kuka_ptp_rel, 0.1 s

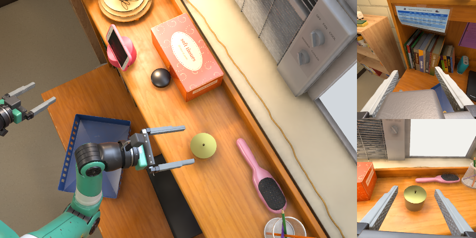R joints -8 16 136 136 93 20, 422 -310 672, 70 -60 -38, -65 -76 0, 80. L joints 0 -26 136 0 -53 0, 336 200 484, 84 0 -54, 0 -100 0, 80. Torso joints 619. Base. Camera 241 -416 1550, 25 17 -95, 57 -82 0

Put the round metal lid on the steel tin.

END
